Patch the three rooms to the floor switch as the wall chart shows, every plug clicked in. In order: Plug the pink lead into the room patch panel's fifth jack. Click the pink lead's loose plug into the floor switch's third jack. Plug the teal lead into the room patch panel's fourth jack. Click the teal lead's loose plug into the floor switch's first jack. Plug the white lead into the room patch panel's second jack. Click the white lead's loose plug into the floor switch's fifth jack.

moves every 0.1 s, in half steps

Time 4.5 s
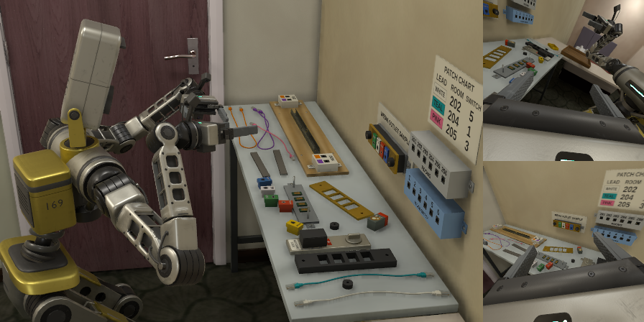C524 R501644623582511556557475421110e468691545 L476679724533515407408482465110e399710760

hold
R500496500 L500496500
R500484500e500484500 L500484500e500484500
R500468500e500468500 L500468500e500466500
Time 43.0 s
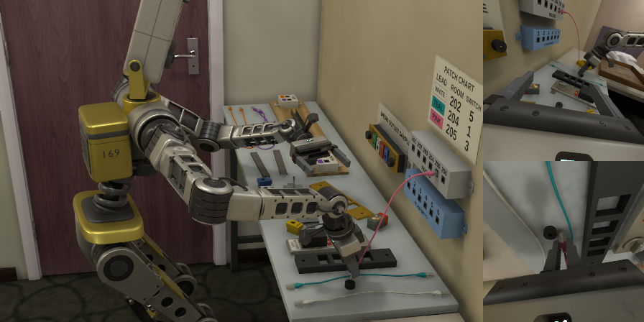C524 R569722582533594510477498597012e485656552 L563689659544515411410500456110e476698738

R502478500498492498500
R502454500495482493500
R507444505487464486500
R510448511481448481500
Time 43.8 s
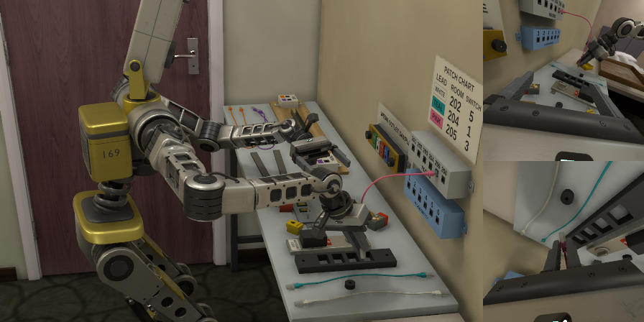C524 R574707585547587512425532558012e481653550 L563689659544515411410500456110e476698738

R521476519461426470500
R521476519459428470500
R519476519454430469500
R517476519452430469500
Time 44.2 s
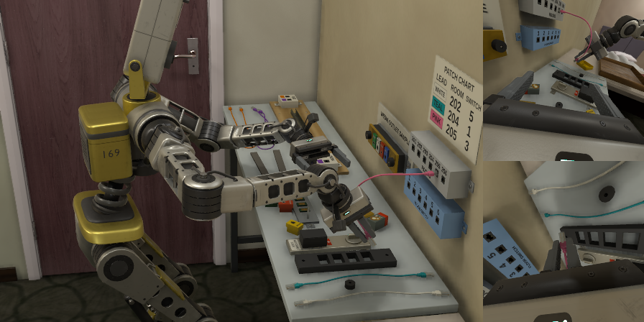C524 R578701590560578515422562492012e481653550 L563689659544515411410500456110e476698738

R519476519450432468500
R519474519450434468500
R519474519448436466500
R519474519444440467500
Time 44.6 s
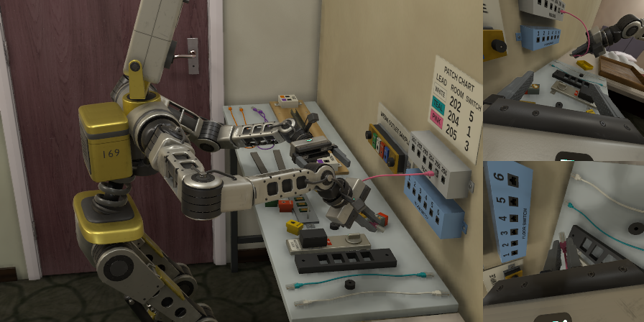C524 R582696594569570518450564442012e481653550 L563689659544515411410500456110e476698738

R524474522441442465500
R529472528441442465500
R536468535439446466500
R545466539439452466500
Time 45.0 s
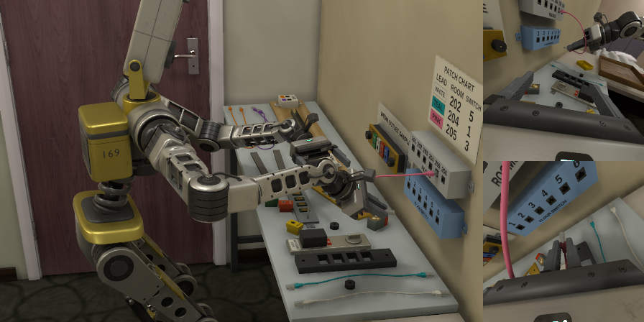C524 R589689601579558520502531405012e484654551 L563689659544515411410500456110e476698738

R545472537449460472500
R543478527460470478500
R541484515473480484500
R540492508482486489500e529510513
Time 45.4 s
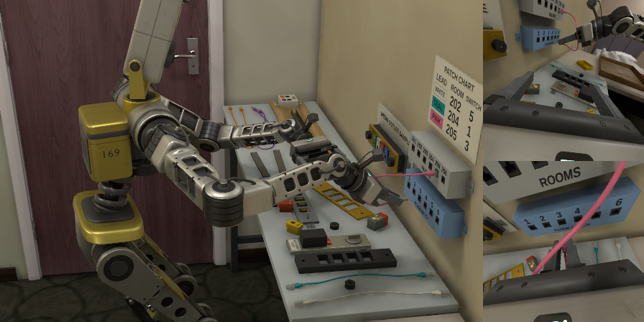C524 R599685606583552522524503403012e492659555 L563689659544515411410500456110e476698738

R525496504
R508498501
R500502498500500500500
hold
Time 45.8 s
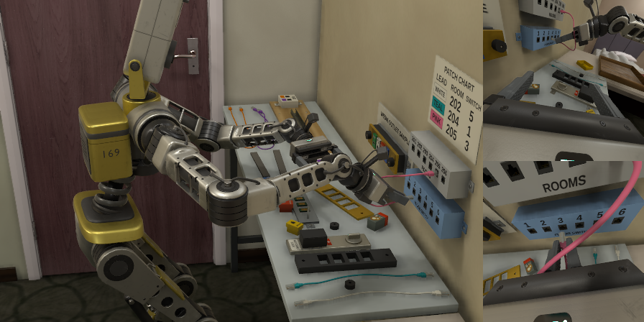C524 R601685606583551522526500403012e494660556 L563689659544515411410500456110e476698738

hold
R505502503
R513504504500502500500
R517504503
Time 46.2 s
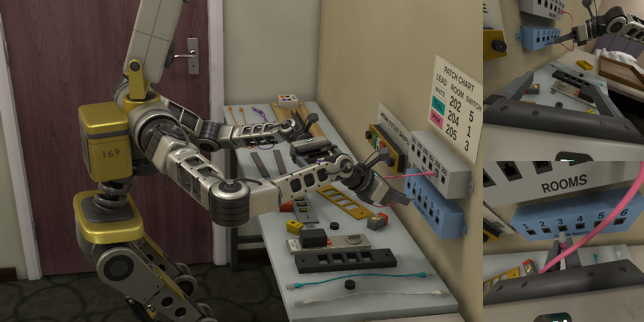C524 R603686607583551522525500403012e495661557 L563689659544515411410500456110e476698738

R515502504
R514500502
R512500502
R508502501
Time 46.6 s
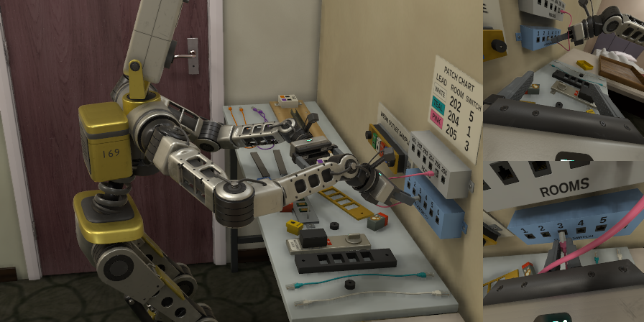C524 R605686607583551522525500403012e497662559 L563689659544515411410500456110e476698738

R506506499
R506508499
R506510499
R505508495
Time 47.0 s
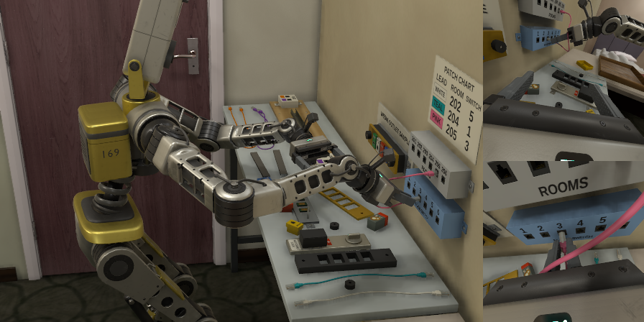C524 R605686607584550522525500403012e497662559 L563689659544515411410500456110e476698738

R507506493
R506506489
R508506487
hold
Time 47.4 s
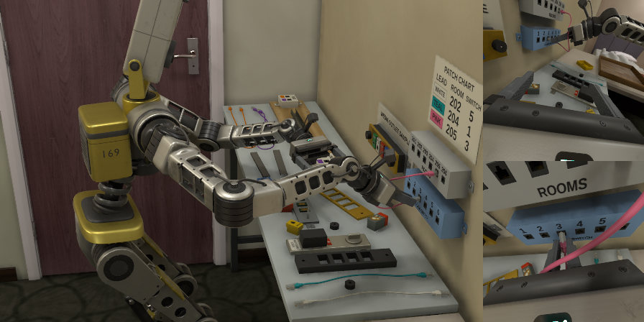C524 R606686606583550523527500404012e497662559 L563689659544515411410500456110e476698738

hold
R504506489498504502505
R505504493
R504504497499506504500
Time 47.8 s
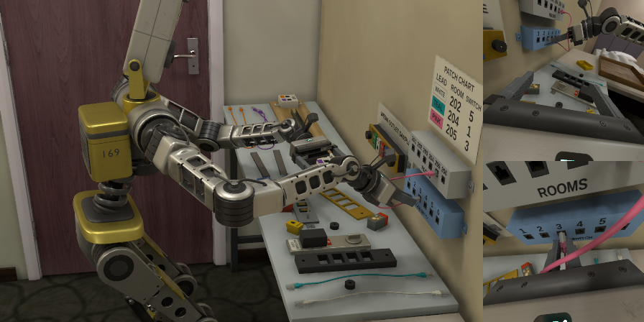C524 R606686606583551523526500404013e497662559 L563689659544515411410500456110e476698738

R502502502
R503500504498506502500
R501500508499508506500
R500498510502510510500
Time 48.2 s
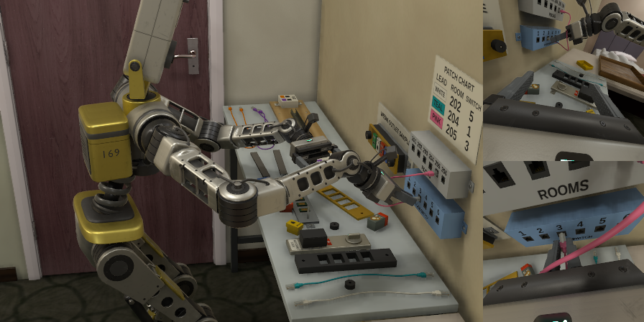C524 R606686607582554518522500402013e499662560 L563689658544515411410500456110e476698738

R499498508504510513500
R499498508507508517500
R499498506503508516500
R501498504494506511500
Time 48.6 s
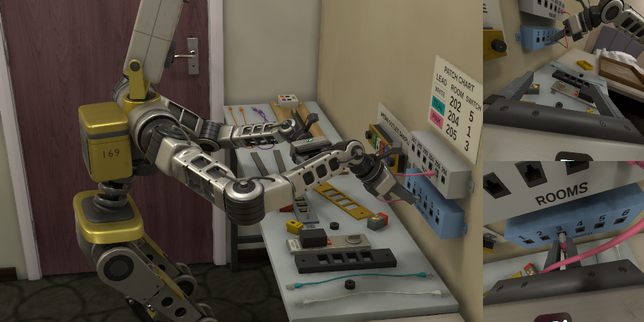C524 R606685607577563512513503401013e503663563 L563689658544515411410500456110e476698738

R500500502487502506500
R500500500482500501500
R500500502482498499500
R502500502488498498500
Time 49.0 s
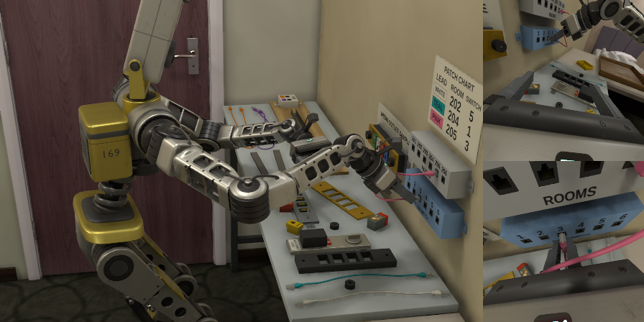C524 R606685607576565504512492401013e505663565 L563689659544515411410500456110e476698738

R504500501496498501500
R509500503506500501500
R512498502512500500500
R515498504512500500500
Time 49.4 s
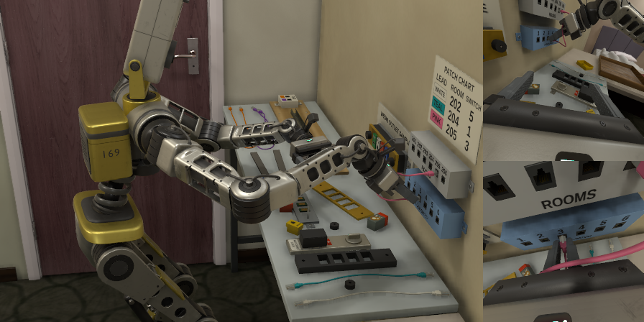C524 R608685608576565507512497401013e506663566 L563689659544515411410500456110e476698738

R512498502510500500500
R511498502
R515498504
R519498503
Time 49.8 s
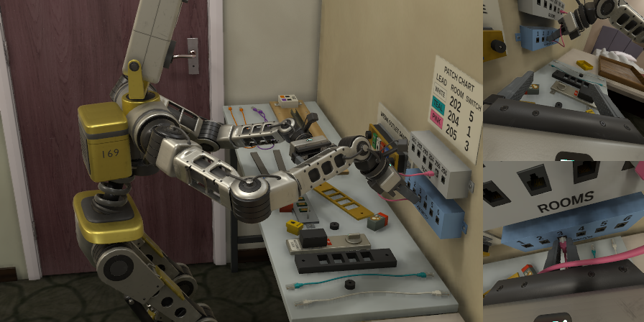C524 R608685607575566509512500401013e507663566 L562689658544515411410500456110e476698738

R523498504
R502500500500500498500
hold
hold
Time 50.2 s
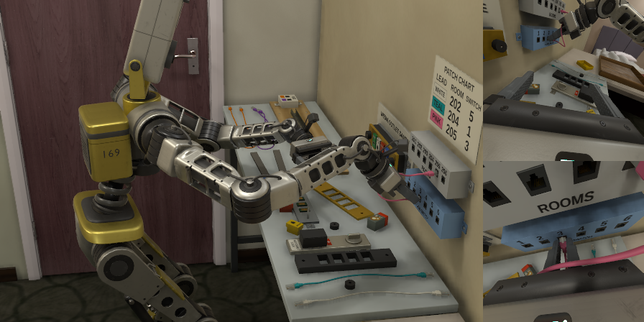C524 R608685607575566509512500401013e506663566 L563689659544515411410500456110e476698738

hold
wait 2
R498498502
R494498501
R492498501
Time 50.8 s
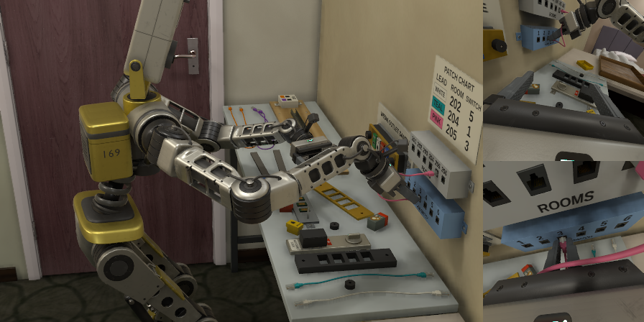C524 R608685607575566509512500401013e506663566 L563689659544515411410500456110e476698738

hold
hold
R496498501500500498513
R498498500
R500498498500500500500
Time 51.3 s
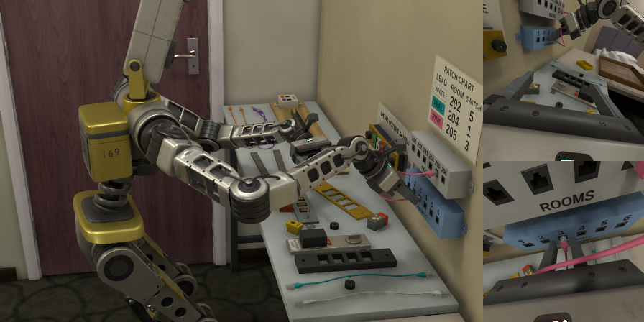C524 R608685608576565509512500401026e506663566 L563689659544515411410500456110e476698738

hold
hold
R500500500
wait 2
R486488498
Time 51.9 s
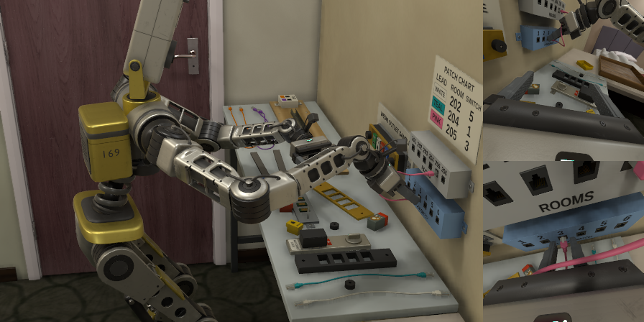C524 R608685608575565509513500401026e506663566 L563689659544515411410500456110e476698738

R470474493
R460464480
R461462470
R457458463
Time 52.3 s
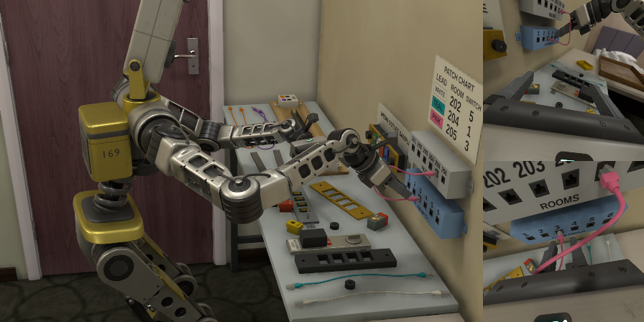C524 R600678604575565509512500401026e500660561 L563689659544515411410500456110e476698738

R453456461
R442452469
R429454477
R416466482502502502500
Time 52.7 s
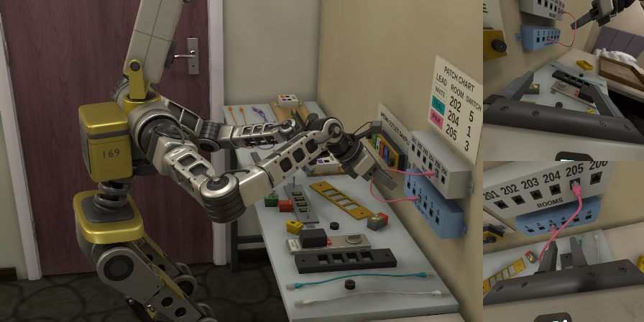C524 R588668597575565509513500401026e490656554 L563689659544515411410500456110e476698738

R410480485509508503500
R437494486523522506500
R469502487540538510500
R498508488553550513500
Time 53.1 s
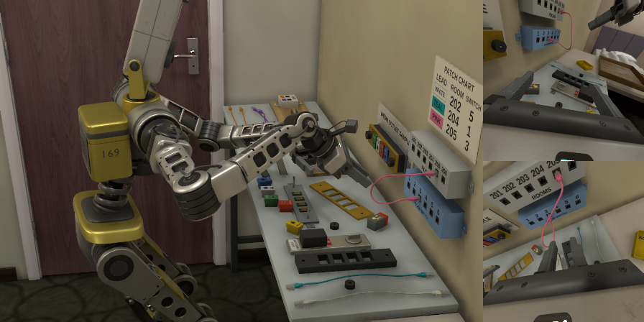C524 R574666594574566508496516401026e478652549 L563689659544515411410500456110e476698738

R511510490557558515500
R515514491559560514500
R514518489559562512500
R514520487557564513500
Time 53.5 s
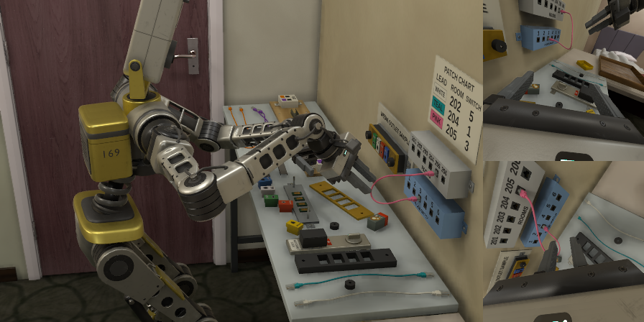C524 R577669592571571506454552428026e481653550 L563689659544515411410500456110e476698738

R514522489557564513500
R514526489557564511500
R514528489555566511500
R514532489555566511500
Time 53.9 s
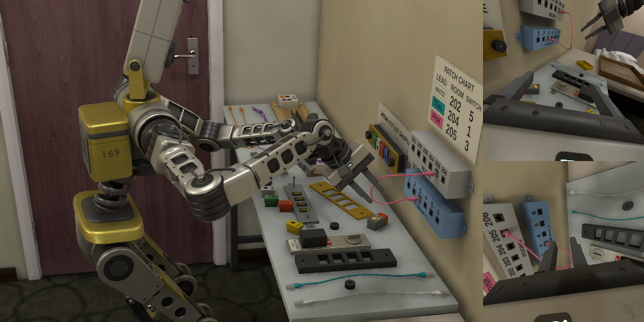C524 R580674589566575504427566484026e484654552 L563689659544515411410500456110e476698738

R514536489555566511500
R512538490552568510500
R512540490550570510500
R512544490550570510500
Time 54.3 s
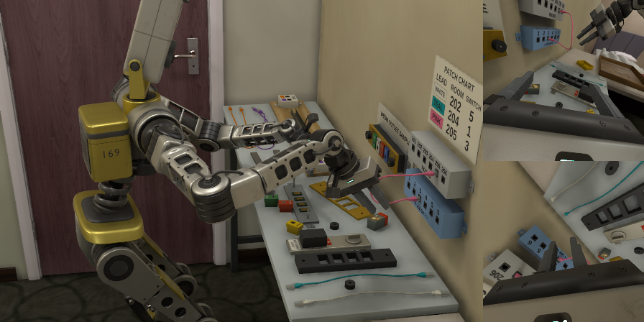C524 R583682587562579502430554546026e487655553 L563689659544515411410500456110e476698738

R514548489550570510500
R514552489548570508500
R517554491546570507500
R528558495542564507500
